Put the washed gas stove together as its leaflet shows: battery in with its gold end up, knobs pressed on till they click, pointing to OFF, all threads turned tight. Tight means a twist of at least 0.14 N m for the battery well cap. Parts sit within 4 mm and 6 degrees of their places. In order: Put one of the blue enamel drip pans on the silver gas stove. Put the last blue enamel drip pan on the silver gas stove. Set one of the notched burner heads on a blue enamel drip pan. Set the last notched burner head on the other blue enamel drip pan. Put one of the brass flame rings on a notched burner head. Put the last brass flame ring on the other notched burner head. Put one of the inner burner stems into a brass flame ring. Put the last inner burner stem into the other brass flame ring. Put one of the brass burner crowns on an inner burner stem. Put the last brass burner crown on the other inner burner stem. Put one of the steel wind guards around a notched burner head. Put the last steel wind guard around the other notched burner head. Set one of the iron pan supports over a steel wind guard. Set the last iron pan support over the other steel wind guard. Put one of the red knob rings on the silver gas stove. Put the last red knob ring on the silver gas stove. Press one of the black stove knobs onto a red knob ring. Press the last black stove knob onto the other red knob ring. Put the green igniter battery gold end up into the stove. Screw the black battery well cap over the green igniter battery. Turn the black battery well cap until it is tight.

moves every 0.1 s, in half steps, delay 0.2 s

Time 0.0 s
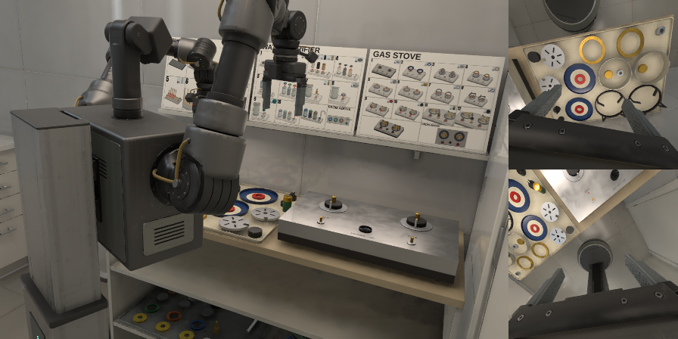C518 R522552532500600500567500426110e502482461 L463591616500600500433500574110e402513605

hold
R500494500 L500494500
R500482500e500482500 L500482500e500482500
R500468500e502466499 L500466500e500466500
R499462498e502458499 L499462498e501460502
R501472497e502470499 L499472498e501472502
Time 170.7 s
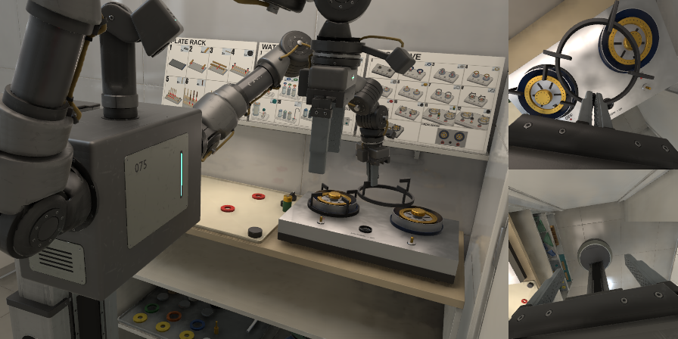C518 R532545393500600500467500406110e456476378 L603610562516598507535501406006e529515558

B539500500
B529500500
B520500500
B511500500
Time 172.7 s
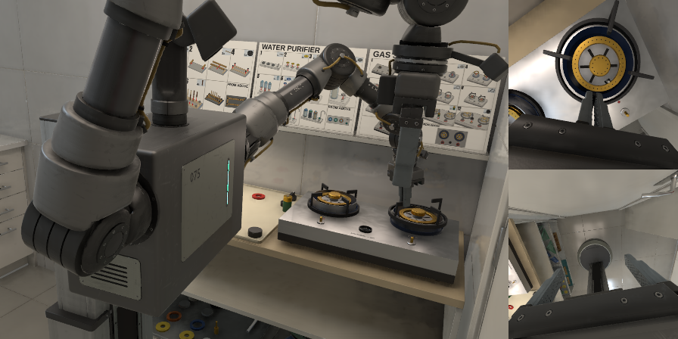C518 R554545386500600500467500406110e481476369 L624623554517598505534499406006e556521551

L499514498
L499514498
L500508500
hold
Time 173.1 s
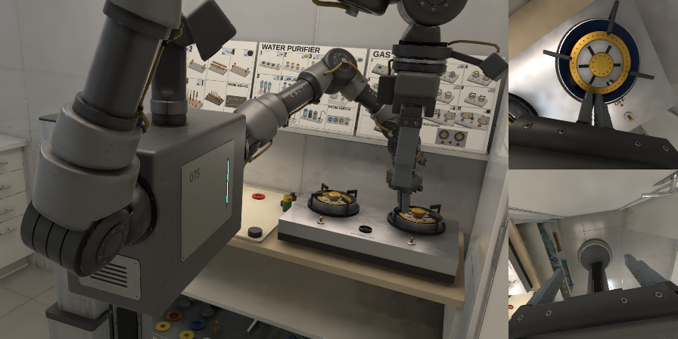C518 R553545386500600500467500406110e481476369 L624628554517598506535499406006e558525552

hold
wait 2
L500502500500500500510
hold
hold
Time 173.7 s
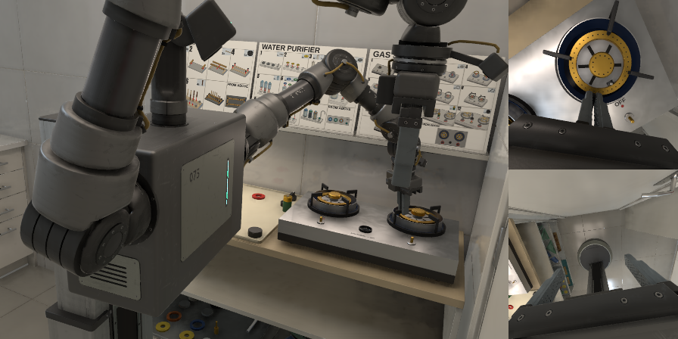C518 R553545386500600500467500406110e481476369 L624629554517598506534500406006e558525552

L500502500
hold
hold
L497490499
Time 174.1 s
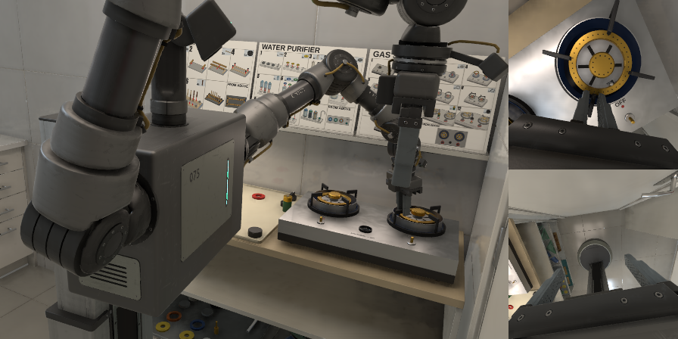C518 R553545386500600500467500406110e481476369 L624629554517598506534500406016e558526552

L497474499
L490460503500498500500
L475452508500494500500
L448458522502490499540
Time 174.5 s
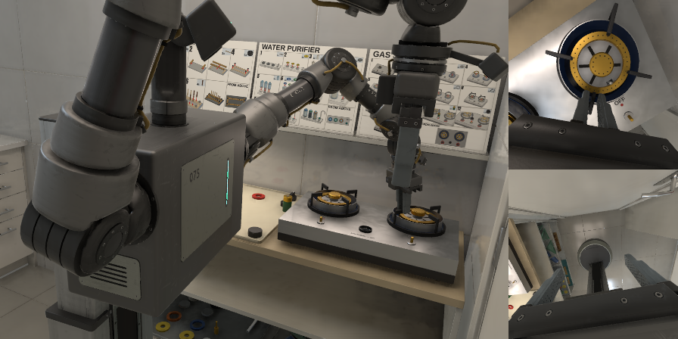C518 R553545386500600500467500406110e481476369 L623625554517598506535499406016e557523552

L420474534501484497540
L398490547501480497540
L389498552501478497540
L388500558502478499533
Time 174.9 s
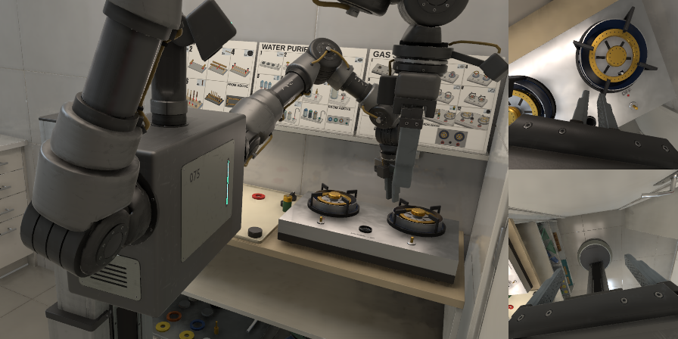C518 R553545385500600500467500406110e481476369 L612620559518598508542499409024e548519558

L391502560502476499500e408490548
L393502563503476498500
L395500570503476498500
L397498573502478499500
